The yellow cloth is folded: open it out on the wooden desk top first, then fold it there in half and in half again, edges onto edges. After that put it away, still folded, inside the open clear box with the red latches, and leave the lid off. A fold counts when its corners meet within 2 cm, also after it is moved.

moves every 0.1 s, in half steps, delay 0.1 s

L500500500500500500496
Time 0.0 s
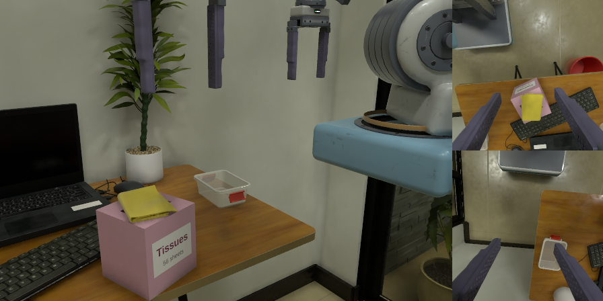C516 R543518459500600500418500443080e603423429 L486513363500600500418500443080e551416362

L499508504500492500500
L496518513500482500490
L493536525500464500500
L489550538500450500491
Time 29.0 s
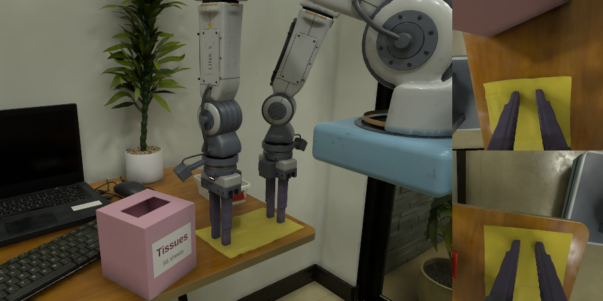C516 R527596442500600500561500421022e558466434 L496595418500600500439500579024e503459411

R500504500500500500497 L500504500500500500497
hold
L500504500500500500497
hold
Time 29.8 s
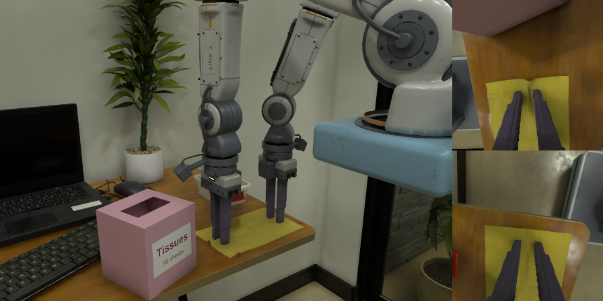C516 R526596442500600500561500421017e558466434 L496596419500600500439500579014e503459411

R502502500500500500497
hold
R500504500500500500497 L500504500500500500497
hold
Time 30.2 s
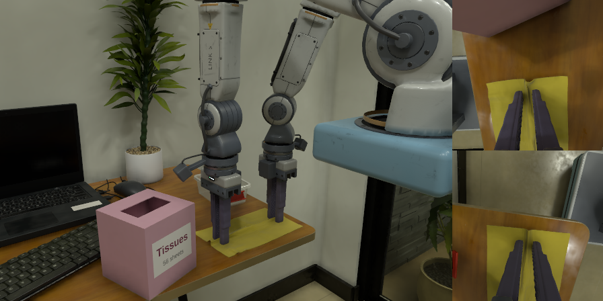C516 R526596442500600500561500421011e558466434 L496596419500600500439500579011e503459411

R502502500500500500497 L502504500500500500497
hold
R502502500500500498497 L502504500500500500497
hold
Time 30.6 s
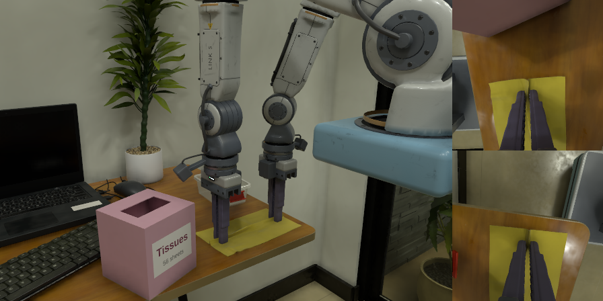C516 R526596442500600500561500421003e558466434 L496596419500600500439500579003e503459411

hold
R502504500500500500500
hold
R502502500500500500508 L500504498500500500508
hold
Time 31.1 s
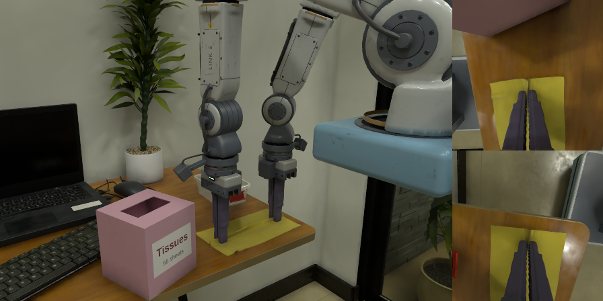C516 R526596442500600500561500421003e558466434 L496596419500600500439500579003e503459411

hold
hold
hold
R505488495491500493500 L503488496491500493500
R509470491482500484500 L507470491480500485500
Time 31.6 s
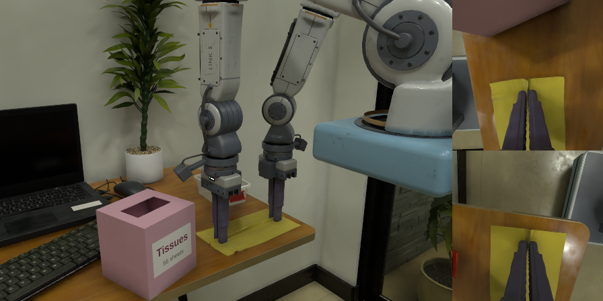C516 R527596442500600500561500421003e558466434 L496595418500600500439500579004e503459411

R513450488473500477500 L510450485471500478500
R516438484466500474500 L516438482464500474500
R528440484462500473500 L528440482462500473500
R542446484460500471500 L540446485462500471500
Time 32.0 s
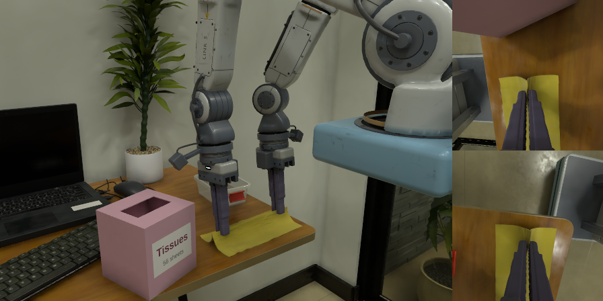C516 R529588440512598485560481422003e560464438 L498588416512598485440520577004e506455411

R559456486460500471500 L557456486462500471500
R567466489460500471500 L567464489462500471500
R566474497462500471500 L566474495462500471500
R555482505464500472500 L555482505464500472500
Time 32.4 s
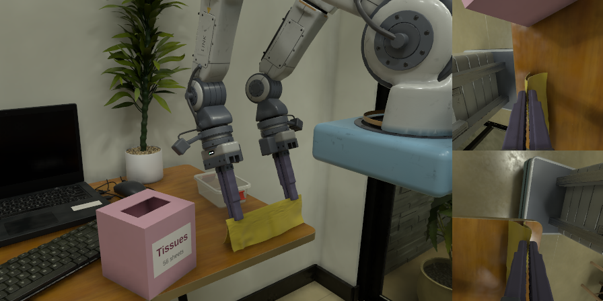C516 R538581438528589464554455429003e562467445 L507581414528589464445545570003e509458416

R525496521471500478500 L525496521471500478500
R495508535478500483500 L495508535478500483500
R474518546484500488500 L474518544484500488500
R468522547489500491500 L466522547487500492500
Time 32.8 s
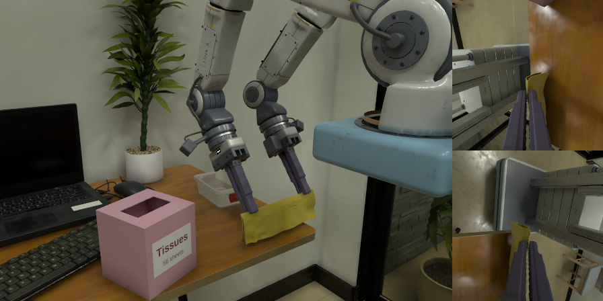C516 R541580442538578450548437438003e561478451 L510580418538578451452562562003e508468422

R473520540493500495500 L471520540491500495500
R478518531496500497500 L476518531496500497500
R480518529 L479518527
R478522531 L478522529
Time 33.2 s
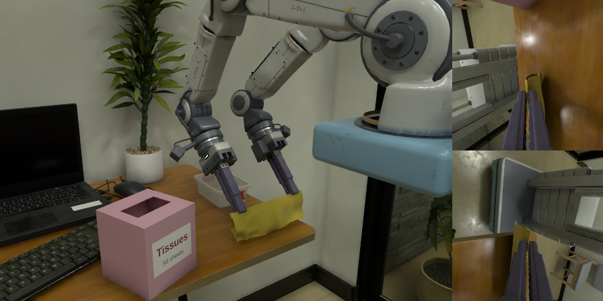C516 R537583448541574447545433441003e560490455 L506583424541574447454567559003e506478424

R478526531 L476526529
R478528529 L477528527
R485520520 L484520518
hold
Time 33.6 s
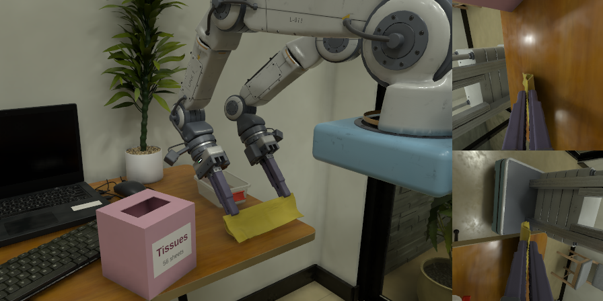C516 R533588453541574447545433441003e560502456 L502588429541574447454567559003e505485425

L497504504
hold
hold
hold
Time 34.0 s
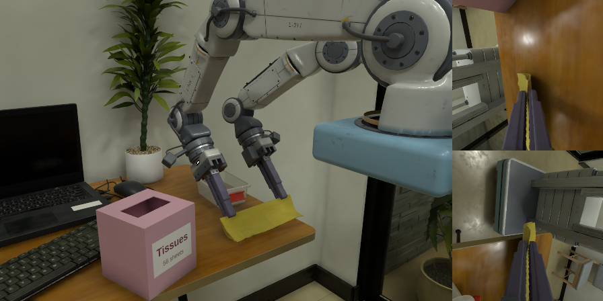C516 R532588454541574447545433441003e560503456 L501588430541574447454567559003e505486426

R500500500500500500510 L500500500500500500510
R500500500500500500509 L500500500500500500509
hold
hold
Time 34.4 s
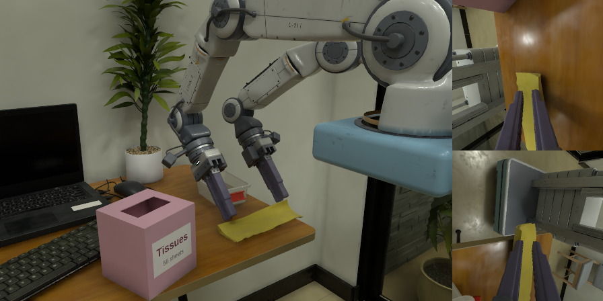C516 R532588454541574447545433441012e560503456 L501589430541574447454567559012e505486426

R500500500500500500508 L500498500500500500508
R498500502 L498498502
R493492509500500500505 L495492507
R486480518502500502500 L488484518
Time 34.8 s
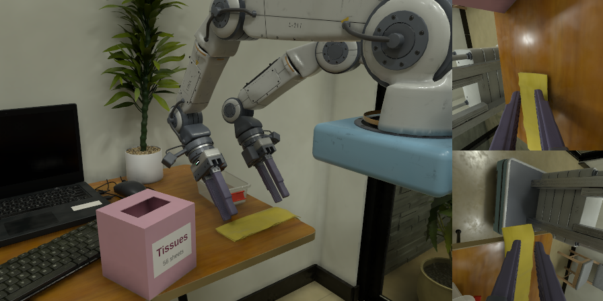C516 R532588455541574447545433441022e560504456 L501588430541574447454567559020e505486426

R481470525509500507500 L483474522507500505500
R485464522518500514500 L485466520516500512500
R488458516527502521500 L488462516523500519503
R495458509527508525504 L491456511529502522514
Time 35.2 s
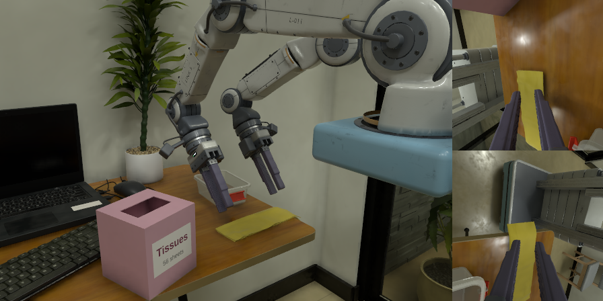C516 R529583458536581453549441436022e561493456 L498583434537580452451560563020e506479424

R504468501518526526500 L499442504538502529500
R515480494503544524503 L507424495547504534522
R523494489488560520500 L520410483551504536500
R526504484478566517504 L529406474549506536517
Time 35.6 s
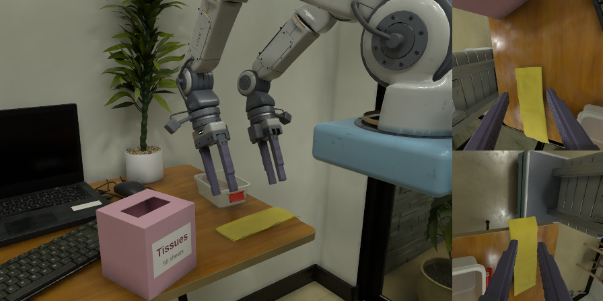C516 R531579458515587452542451424029e566474458 L499572434520594473443534575056e513454416

R526508482470568516500 L532412470544506530500
R526510484468570514503 L531422472538506527507
R524510487468570514500 L523440477529504520500
R525512489468570514504 L518458483520502514500
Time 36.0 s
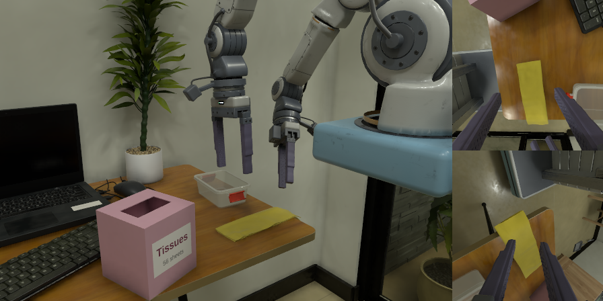C516 R535581455485577438516440422036e574471467 L504559429503600495443506582080e525433401

R525510491470570516500 L511476490
R525512493470570516503 L505490495504500503500
R526512495470568516500 L502496500
R522518499466568515500
